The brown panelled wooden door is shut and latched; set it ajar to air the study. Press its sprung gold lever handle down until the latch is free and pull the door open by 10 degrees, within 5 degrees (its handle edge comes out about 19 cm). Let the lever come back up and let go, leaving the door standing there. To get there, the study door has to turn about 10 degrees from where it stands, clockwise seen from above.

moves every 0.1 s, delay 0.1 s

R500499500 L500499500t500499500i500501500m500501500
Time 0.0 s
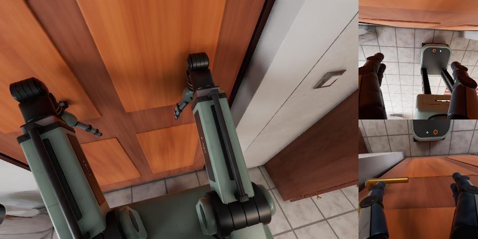C553 R513631356500600500402500478126t500425646i512574647m488574647e518580333 L399631325500600500598500522126t500575645i512426647m488426647e411580305

R500497501501499501500 L501495501502499499500t500488500i500512500m500512500
R500492501501498503500 L502489503505498497500i500512500m500512500
R501485502503497506500 L504480506510497495500t500490500i500511500m500511500
R502479503504496509500 L507472508514496493500t500493500i500511500m500511500
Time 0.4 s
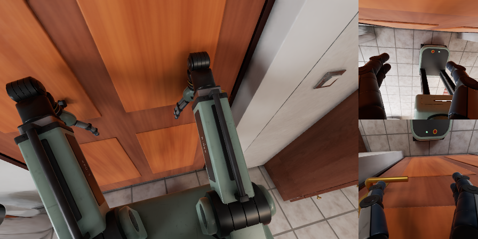C553 R513630356498600501403498477126t500425646i512574647m488574647e519580333 L399629325502600503597497523110t500564646i512437647m488437647e411579305

R503473503506495512500 L510463510517495491500t500494500i500511500m500511500
R505468503507496514500 L514456511519496490500t500494500i500511500m500511500
R507463503508497515500 L518450511520497489500t500494500i500511500m500511500
R509460502509499517500 L523447511521499489500t500493500i500511500m500511500
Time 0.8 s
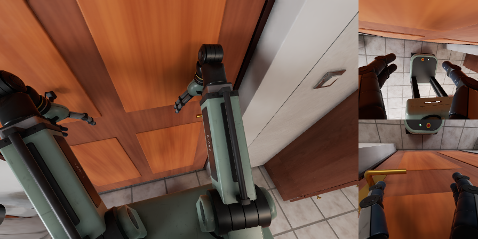C553 R514621357484598507405487472126t500425646i512574647m488574647e525574331 L403617329511597523595483526089t500556646i512450647m488450647e409572299

R512456502510502518500 L529445510520501489500t500492500i500511500m500511500
R515454500510505519500 L535446509519504489500t500491500i500512500m500512500
R518453499509509519500 L540450508517507490500t500491500i500511500m500511500
R521454498508511518500 L544455507515509491500t500491500i500505500m500505500
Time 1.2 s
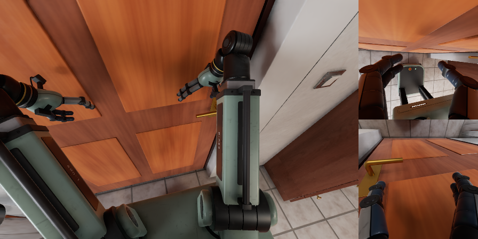C553 R517606358465592519409471472126t500425646i512574647m488574647e536566327 L413599333523587544592466518066t500547646i512464647m488464647e411562292

R523456496506513518500 L547463507512511493500t500491500i500505500m500504500
R525459495505515518500 L548470506509512495500t500489500
R526462494503516518500 L548478506506513496500t500497499i500505499m500505499
R527465493502516517500 L548484506504514498500t500487497i500512497m500512497
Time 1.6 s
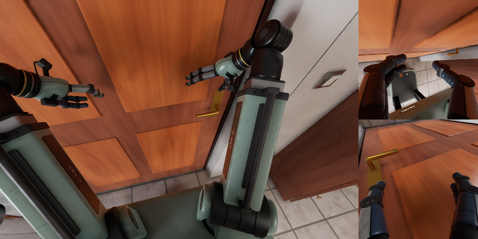C553 R525591357451581532413454483126t500425646i512574647m488574647e548559320 L429586335535579551591458502049t500535646i512470647m488469647e417556289

R529468492501516517500 L549490506503515499500t500494499i500503499m500504499
R531470491500517517500 L550495506502516501500t500486497i500506498m500507498
R533472490500518516500 L552500506500516503500t500503501i500494501m500494501
R536474489500518516500 L554505506499517505500
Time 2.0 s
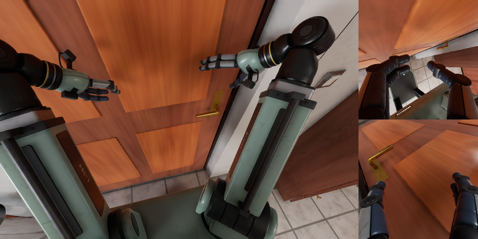C553 R534580354443570544422437499126t500425646i512574647m488574647e560556313 L446583337544577546590458485030t500524644i512477645m488477645e425554292

R539476488501517515500 L556510507499518508500
R542479486502516514500 L557514507499520510500i500497501m500497501
R542482485503515512500 L557517506499520512500
R542486485503513509500 L555518506500519514500
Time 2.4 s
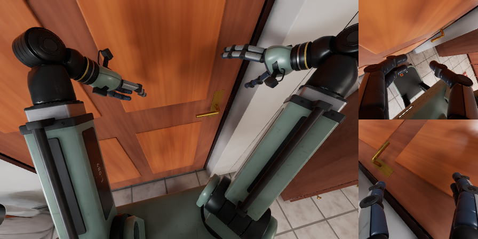C553 R548572350442559556435425512126t500425646i512574647m488574647e570554304 L465587338545582536588467467043t500531645i512471646m488470646e439554298

R540490486505510506500 L551518506501518515500
R539493486506508502500 L548518506502518516500
R538495485507507499500 L545517506502517516500
R537497485508505496500 L542515506503517516500
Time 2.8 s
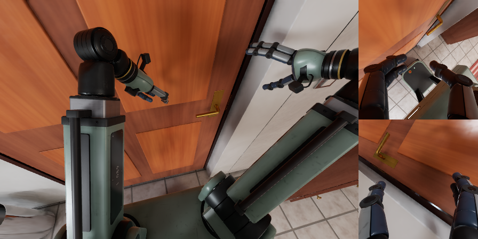C553 R561569345446551567442420515126t500425646i512574647m488574647e579555295 L482594340536589528584483448044t500531645i512470647m488470647e456556304

R535499485509503494500 L540513507504516516500
R534501486510502491500 L538511508505516517500
R533503486510501488500 L537508509505516517500
R532504486510500486500 L536506511506515517500
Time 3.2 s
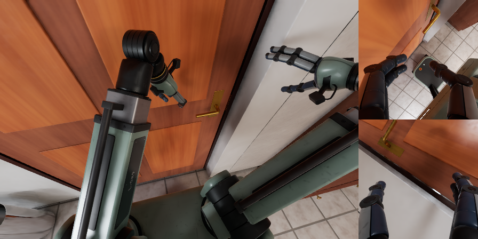C553 R574568340452547574437423508126t500425646i512574647m488574647e586556288 L495598342523594526574501433044t500531645i512470647m488470647e472557308

R531505486509499485500 L535504513506515517500
R529506486509499484500 L535502515506515517500
R528506487508498483500 L535500517506515518500
R527507488507498483500 L535499519505514518500
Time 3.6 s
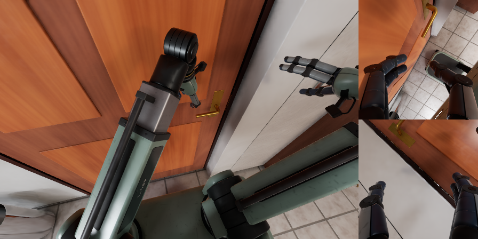C553 R585570335460547579424435500126t500425646i512574647m488574647e591558282 L507600347508595530559520421044t500531645i512470647m488470647e489556310

R525506489505499486500 L536498522504514518500
R524506490503501489500 L538498524503514519500
R521504491501504494500 L538499524502513519500
R518502493499506500500 L538502523501512518500
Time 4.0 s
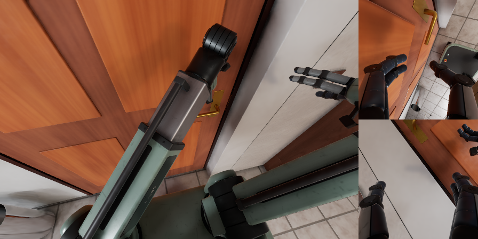C553 R594573331466548581415448496126t500425646i512574647m488574647e595559277 L519600354493594534539534415044t500531645i512470647m488470647e507555316

R513501495497507504500 L533503520500510515500
R509500498496507507500 L527504515499508512500
R505499499497505506500 L517503510499505508500
L509501505
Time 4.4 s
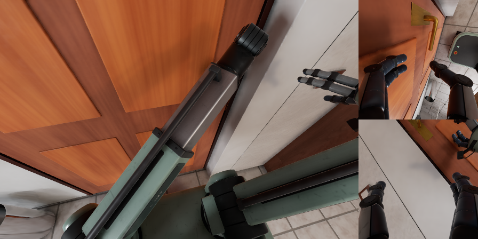C553 R598573329470549582417444504126t500425646i512574647m488574647e597559275 L530601360480591535523539411044t500531645i512470647m488470647e525556322

hold
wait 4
R498499501 L498499501
R497498501 L497499501
hold
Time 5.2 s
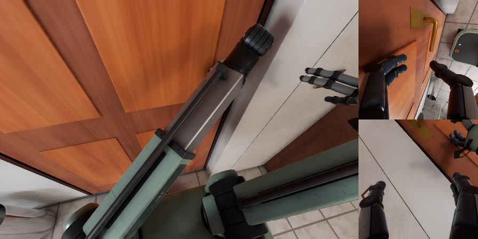C553 R599573329471549582419442505126t500425646i512574647m488574647e598559275 L532601361479591536521540411044t500531645i512470647m488470647e529556323

hold
hold
hold
R499501501 L499501500
R499506501e500507500 L499506500e500507501
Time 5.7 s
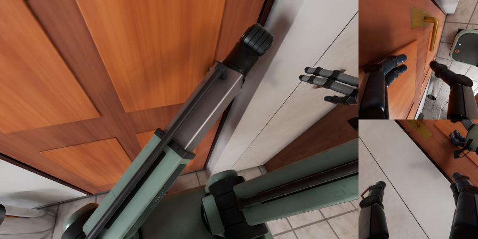C553 R598573329471549582419442505126t500425646i512574647m488574647e597559275 L531601361479591536521540411044t500531645i512470647m488470647e528556323

R499513501e500514500 L499513500e501514500
R499520500e500521500 L499521501e500521500
R499527500e499528500 L499527501e500527500
R499531500e499532499 L499531501e500532500
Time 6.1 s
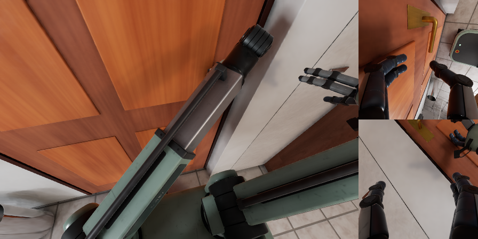C553 R601573331470549582419442505126t500425646i512574647m488574647e600558277 L534601362479591535521540411044t500531645i512470647m488470647e531555325

R499532500e499532500 L499532500e500532500
R499529500e499530500 L499529500e500530500
R499528500e499529500 L499529500e500529500
R498527501e499528500 L499528500e500528500
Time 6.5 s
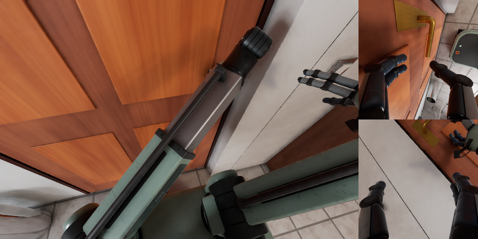C554 R601576332470549582419442504126t500425646i512574647m488574647e601560278 L534603363478591535521540411044t500531645i512470647m488470647e531557325

R498527501e499528500 L499527500e500528500
R499527501e499528500 L499527500e500527501
R499527500e500528500 L499527501e500528501
R499528500e500529500 L499528501e500528501
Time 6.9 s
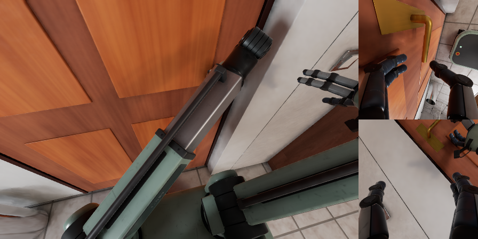C552 R600576338469549582419442504126t500425646i512574647m488574647e600560283 L532604368478591535522540411044t500531645i512470647m488470647e530558330

R499526500e499527500 L499526501e500526501
R499525500e500526500 L498525500e500526500
R499522501e500523500 L499522500e500523500
R499517501e500519500 L499517500e501519500
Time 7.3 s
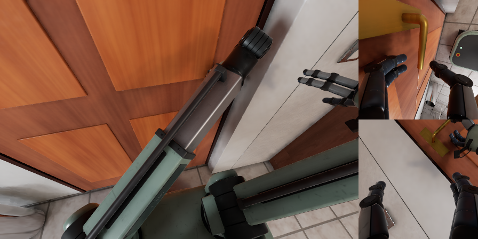C553 R597578332470549582419442504126t500425646i512574647m488574647e596563278 L530606363478591535521540411044t500531645i512470647m488470647e527560325

R499510501 L499511500
hold
hold
R498500500
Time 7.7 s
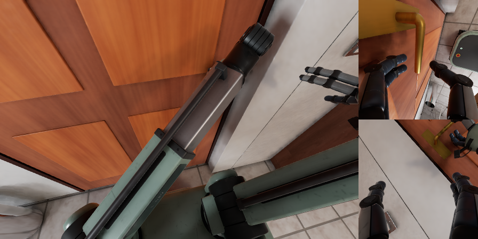C553 R601571331470549582419442504126t500425646i512574647m488574647e601557276 L534599361478591535521540411044t500531645i512470647m488470647e531554324

hold
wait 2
L498504502t500495500i500505500m500505500
L497509504
L496512505t500495500i500505500m500505500
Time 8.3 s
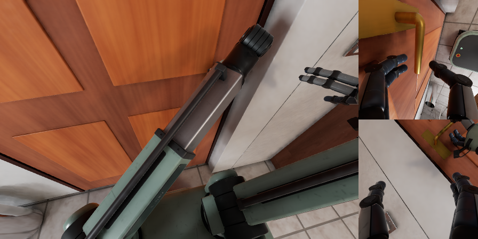C553 R601571331470549582419442504126t500425646i512574647m488574647e601557276 L534600362478591535521540411040t500529645i512472647m488472647e531555324

L496511505t500495500i500505500m500505500
L496509504t500495500i500505500m500505500
Lt500495500i500505500m500505500
Lt500495500i500505500m500505500
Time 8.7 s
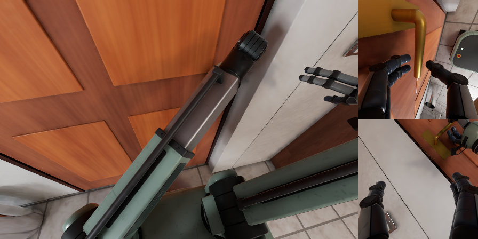C553 R601571331470549582419442504126t500425646i512574647m488574647e601557276 L533604363478591535522540411027t500523645i512478647m488478647e530558325

L499501501t500496500i500505500m500505500
Lt500496500i500505500m500505500
Lt500496500i500505500m500505500
Lt500496500i500505500m500505500
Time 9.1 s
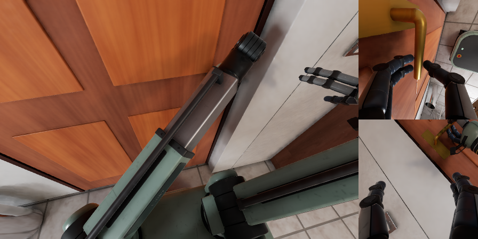C553 R601571331470549582419442504126t500425646i512574647m488574647e601557276 L532604363478591535521540411017t500517645i512484647m488484647e530559325

Lt500501500i500501500m500505500
Lt500496498i500504498m500504498
Lt500488495i500510496m500509496
L499501500500500498500t500480491i500515493m500514493
L498503500501500494500t500479490i500516493m500515493
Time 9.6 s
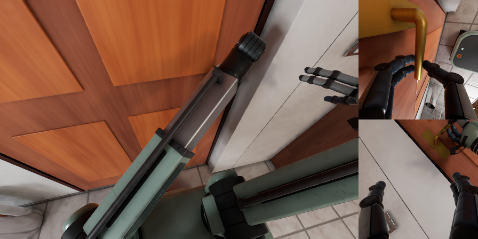C553 R601571331470549582419442504126t500425646i512574647m488574647e601557276 L532604363478591535521540411012t500516645i512486646m488487646e530559325

L498506500502500490500
L497510500503500485500t500481491
L497514500504500482500
L498516500505500479500
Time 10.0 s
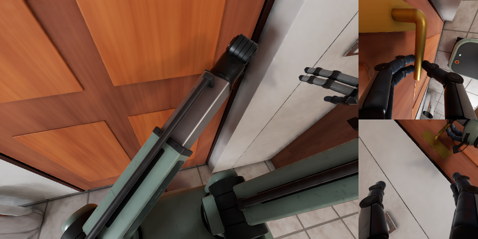C553 R600574334469549582419442504126t500425646i512574647m488574647e599560280 L531608367489592538527539412011t500514644i512486646m488487646e524562327

L499517500505500478500
L500518501505500477500
L501517501505500478500
L502516501505500479500
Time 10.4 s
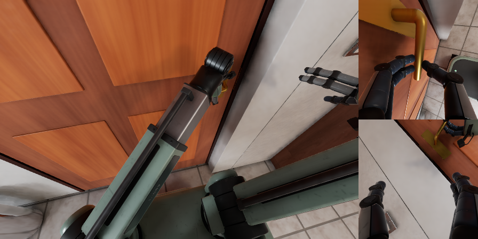C553 R601571331470549582419442504126t500425646i512574647m488574647e601557276 L533611363512589543535537414011t500514644i512486646m488487646e513566319

L503515499504500481500
L503513496503500484500
L504510490502501488500
L505507482500502494500
